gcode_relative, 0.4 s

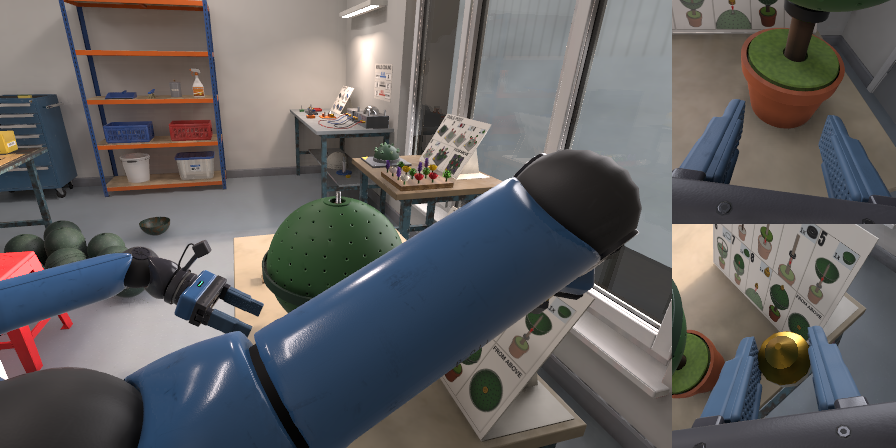R 754 -94 355, 51 53 -68, 72 -69 0, 38. L 501 239 153, 78 -47 -42, -52 -86 1, 60. Base. Camera 402 -368 595, 38 84 -39, 91 -41 1

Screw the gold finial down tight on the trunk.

T1 G91 G1 X0.4 Y0.3 Z-0.3 A0.0 B0.0 C0.0 S28.2
T2 G91 G1 X1.1 Y0.4 Z-0.4 A-0.2 B-0.1 C0.1 S59.8
M100 (base) 0.6 2.0 -0.2
